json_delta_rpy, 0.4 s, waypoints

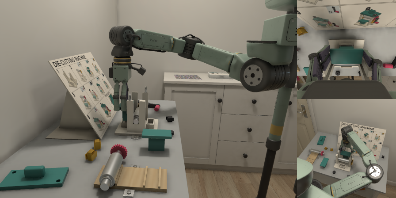R 704 32 877, 0 0 -100, 14 -99 0, 89. Base. Camera 444 753 1118, 21 -94 -28, -97 -22 2

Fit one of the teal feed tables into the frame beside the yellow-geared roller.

{"arm": {"position": {"x": 0.1, "y": 0.2, "z": -3.7}, "rotation": {"roll": 0.0, "pitch": -0.1, "yaw": 0.0}, "grip": 0.67}}
